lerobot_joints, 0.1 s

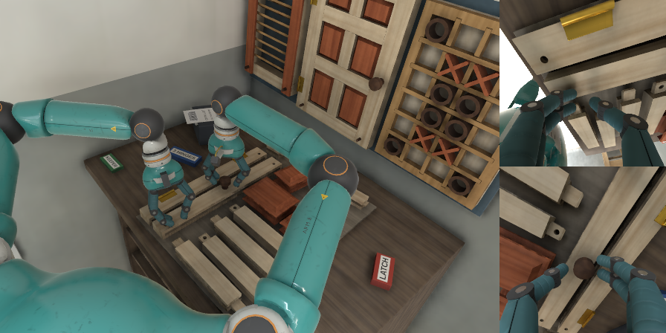R joints 128 45 -79 80 104 -94 -25, 555 -45 69, 0 -1 -100, 2 100 -1, 41, tips 0 -30 145, 12 28 147, -12 29 147. L joints 123 62 -76 114 -62 76 25, 406 34 58, -17 -28 -94, 61 -78 12, 18, tips 0 18 146, 12 -17 146, -12 -17 147. Torso joints 370. Base. Camera -155 -243 742, 75 14 -65, 24 -97 6
{"right_j1.pos": 127.6, "right_j2.pos": 44.8, "right_j3.pos": -79.0, "right_j4.pos": 79.7, "right_j5.pos": 104.0, "right_j6.pos": -94.1, "right_j7.pos": -25.2, "right_grip.pos": 33, "right_thumb_x.pos": 0.0, "right_thumb_y.pos": -29.7, "right_thumb_z.pos": 145.4, "right_index_x.pos": 11.5, "right_index_y.pos": 28.2, "right_index_z.pos": 146.7, "right_middle_x.pos": -11.5, "right_middle_y.pos": 28.8, "right_middle_z.pos": 146.9, "left_j1.pos": 123.3, "left_j2.pos": 61.6, "left_j3.pos": -76.1, "left_j4.pos": 113.5, "left_j5.pos": -62.0, "left_j6.pos": 75.8, "left_j7.pos": 24.9, "left_grip.pos": 14, "left_thumb_x.pos": 0.0, "left_thumb_y.pos": 18.2, "left_thumb_z.pos": 145.5, "left_index_x.pos": 11.5, "left_index_y.pos": -16.5, "left_index_z.pos": 146.4, "left_middle_x.pos": -11.5, "left_middle_y.pos": -16.9, "left_middle_z.pos": 146.7, "t1.pos": 369.7, "forward.pos": 0.0, "left.pos": 0.0, "turn_left.pos": 0.0}

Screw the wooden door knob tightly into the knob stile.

{"right_j1.pos": 126.9, "right_j2.pos": 44.5, "right_j3.pos": -77.5, "right_j4.pos": 79.8, "right_j5.pos": 102.9, "right_j6.pos": -94.9, "right_j7.pos": -53.8, "right_grip.pos": 32, "right_thumb_x.pos": 0.0, "right_thumb_y.pos": -29.8, "right_thumb_z.pos": 145.4, "right_index_x.pos": 11.5, "right_index_y.pos": 28.1, "right_index_z.pos": 146.8, "right_middle_x.pos": -11.5, "right_middle_y.pos": 28.7, "right_middle_z.pos": 146.9, "left_j1.pos": 123.0, "left_j2.pos": 61.7, "left_j3.pos": -76.2, "left_j4.pos": 113.6, "left_j5.pos": -62.2, "left_j6.pos": 75.7, "left_j7.pos": 24.7, "left_grip.pos": 17, "left_thumb_x.pos": 0.0, "left_thumb_y.pos": 18.4, "left_thumb_z.pos": 145.6, "left_index_x.pos": 11.5, "left_index_y.pos": -23.5, "left_index_z.pos": 149.4, "left_middle_x.pos": -11.5, "left_middle_y.pos": -17.0, "left_middle_z.pos": 146.2, "t1.pos": 368.5, "forward.pos": -0.1, "left.pos": 0.1, "turn_left.pos": 0.0}
